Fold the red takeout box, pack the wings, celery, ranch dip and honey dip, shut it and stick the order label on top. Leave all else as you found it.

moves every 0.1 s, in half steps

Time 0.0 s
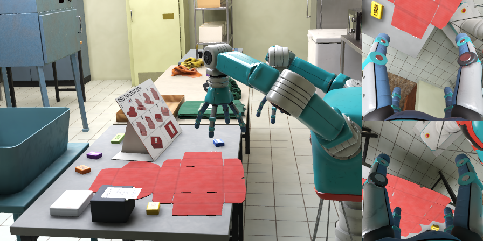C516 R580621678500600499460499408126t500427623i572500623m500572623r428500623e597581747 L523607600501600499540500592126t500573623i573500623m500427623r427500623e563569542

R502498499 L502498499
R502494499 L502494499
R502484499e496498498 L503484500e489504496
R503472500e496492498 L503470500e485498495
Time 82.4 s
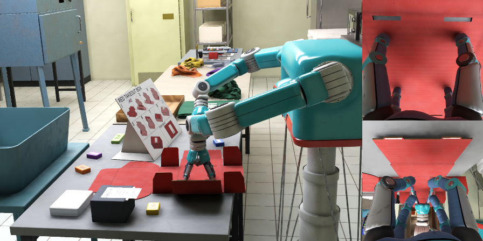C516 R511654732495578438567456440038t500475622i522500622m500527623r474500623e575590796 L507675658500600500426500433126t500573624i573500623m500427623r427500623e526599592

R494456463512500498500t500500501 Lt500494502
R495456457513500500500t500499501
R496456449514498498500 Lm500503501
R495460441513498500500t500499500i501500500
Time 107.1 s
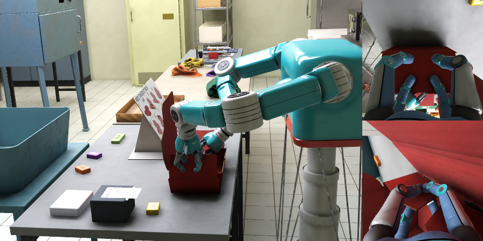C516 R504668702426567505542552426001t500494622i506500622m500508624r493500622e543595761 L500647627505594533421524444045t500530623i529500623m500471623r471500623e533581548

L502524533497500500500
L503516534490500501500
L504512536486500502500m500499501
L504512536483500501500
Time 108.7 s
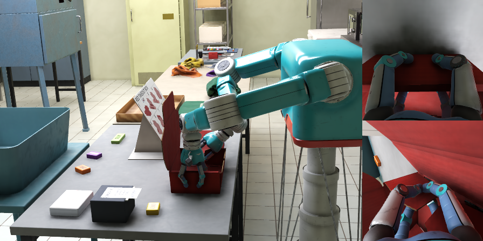C516 R504668702425566505542553426001t500494622i506500622m500508624r493500622e543595761 L502668641500600500420500440050t500530623i530500623m500467624r468500624e524589577

Lt500499499m500502500r504500499
Lm500503500r505500499
L497504497
L497504497498500504500t500487496i483500494m500520493r519500494
L498504494496500511500t500475489i467500482m500536481r534500482
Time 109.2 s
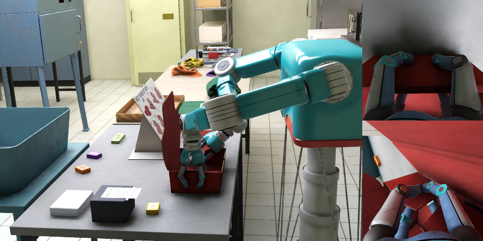C516 R504668702425566505542553426001t500494622i506500622m500508624r493500622e543595761 L502669641498600500420499440045t500528622i528500623m500469624r471500623e524589577

L498502494496500517500t500468481i458500470m500544469r543500471
L497500497497502521500t500473483i463500474m500534476r533500477
L497500500497502521500t500478486i467500477
L497500503497500521500i469500478m500525482r524500482
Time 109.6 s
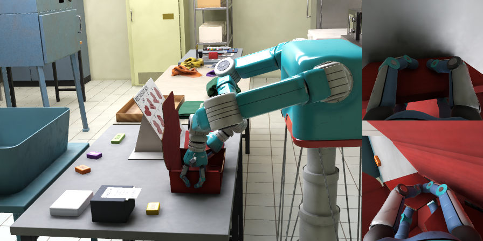C516 R504668702425566505542553426001t500494622i506500622m500508624r493500622e543596761 L502670640486599498420487441019t500518619i519500619m500486617r487500617e524588577

L497500500497500521500
L496498498497502521500
L496500498495502522500
L497502497495502522500
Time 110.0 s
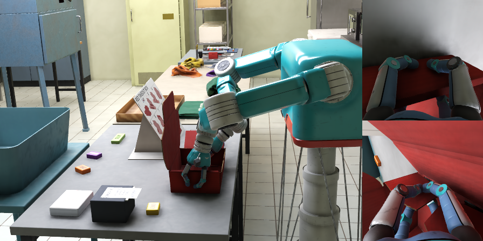C516 R504668702425566505542553426001t500494622i506500622m500508624r493500622e543596761 L501670640470595496423473442019t500519620i518500619m500487616r488500617e524588577

L496502495495500522500
L496502495495500522500
L496500495494502518500
hold
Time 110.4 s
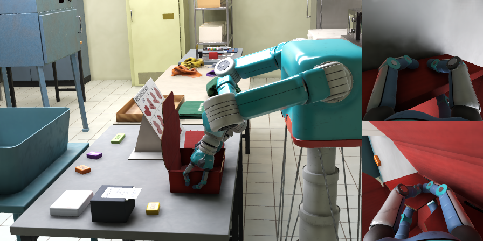C516 R504668702425566505542553426001t500494622i506500622m500508624r493500622e543595761 L501670640457590494427461443019t500519620i518500619m500486616r488500617e524589578

L496502495498500504500
hold
hold
hold
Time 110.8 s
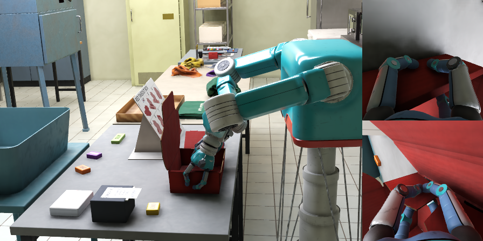C516 R504668702425566505542553426001t500494622i506500622m500508624r493500622e543595761 L501670640456590495428461443019t500519620i518500619m500486617r488500617e524589578

L497504497
L497508497t500483490i475500485m500519489r516500489
L497514497t500489494i483500492m500511495r509500495
L499520496496500501500t500494497i490500496m500505499r502500499
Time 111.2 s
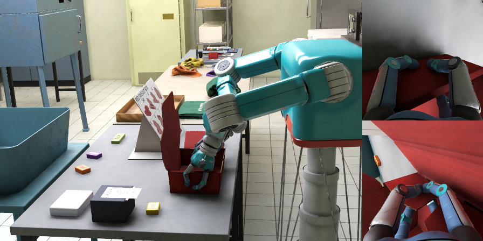C516 R504668702425566505542553426001t500494622i506500622m500508624r493500622e543595761 L500671640455589495428461443020t500519620i518500619m500486617r488500617e524590578

L499524496t500497498i494500498m500501501r498500501
L499526496t500499499i497500500m500499502r496500502
L499526496t500500499i499500501m500497503r494500503
Lt500501500i501500501m500496502r494500502
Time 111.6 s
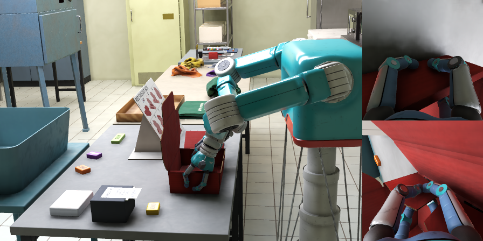C516 R504668702425566505542553426000t500494622i506500622m500508624r493500622e543595761 L500672640455589494428460444025t500521620i519500619m500483619r485500618e524590579

L499522496t500501501i501500501m500497501r494500502
Lt500501501i501500501m500497501
Lt500501501i501500501r496500501
Lt500491497i489500495m500511496r510500496
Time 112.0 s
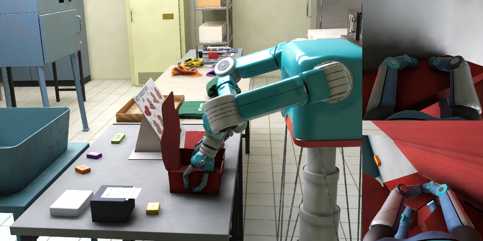C516 R504668702425566505542553426000t500494622i506500622m500508624r493500622e543595761 L501672640456590493428460444031t500523621i521500621m500479620r479500620e524591580

Lt500481490i474500485m500525486r525500486
Lt500475484i467500475m500533476r531500477
Li469500476m500529478r525500481
Li470500477m500526479r523500482
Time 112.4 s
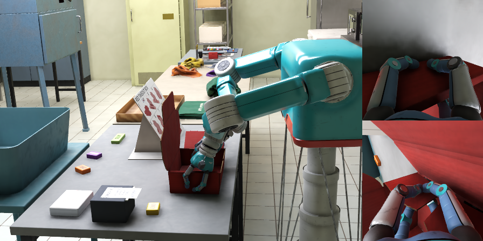C516 R504668702425566505542553426000t500494622i506500622m500508624r493500622e543595761 L500672640457590492428460443020t500519620i517500619m500486618r488500617e524591580

Lm500526480
Lt500479486
Lr522500483
hold
Lt500484491i477500485m500518488r515500490
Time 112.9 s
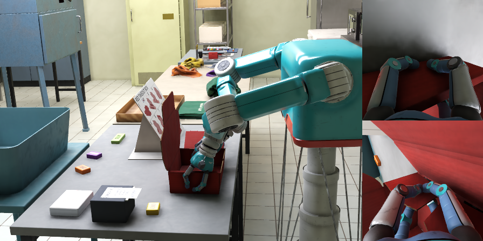C516 R504668702425566505542553426000t500494622i506500622m500508624r493500622e543595761 L500672639457590491428460443018t500519620i517500619m500487618r489500617e524591580

Lt500490495i484500491m500510494r508500496
L499520496t500494497i490500495m500504497r502500499
L499526496t500497499i494500497m500500499r498500501
L499530496t500499499i497500498m500497501r495500502
L499534496t500499500i499500499m500495502r493500503
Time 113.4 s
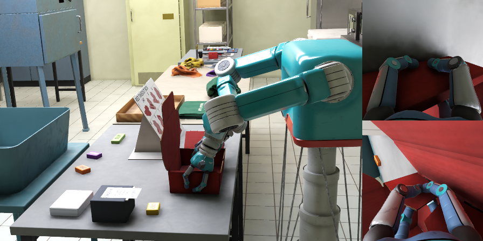C516 R504668702425566505542553426000t500494622i506500622m500508624r493500622e543595761 L500672639457590491428460443021t500520620i518500620m500486617r487500617e524591580

L499536496t500501500i500500501m500494503r493500503
Li501500500m500495502r494500502
Lt500501501i501500501m500496502r495500502
Li501500500m500497501
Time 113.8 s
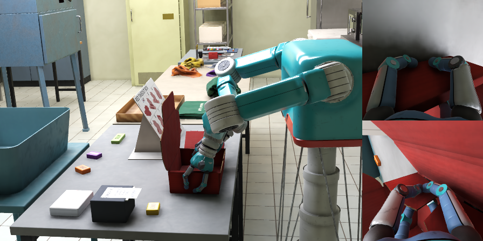C516 R504668702425566505542553426000t500494622i506500622m500508624r493500622e543596761 L501673640458590491427461444029t500523621i520500620m500480620r480500620e524591580

Lt500501501i501500501m500497501r497500501
L498534494
R501520502 L498536494i501500500
L498538494
L498540494m500499500r499500500
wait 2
Rt500521485i472500476m500468473r529500476
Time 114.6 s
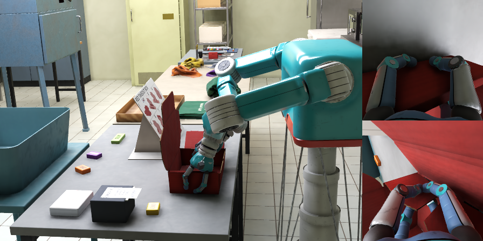C516 R504668702425566505542553426000t500494622i506500622m500508624r493500622e543596761 L501673640459591492426462444033t500524622i522500621m500478621r477500621e524591580

Rt500507496i490500494m500489494r510500494
Rt500499500i501500500m500501500r499500500
Rt500498500i502500500m500502500r498500500
Rt500497500i503500500m500503500r497500500
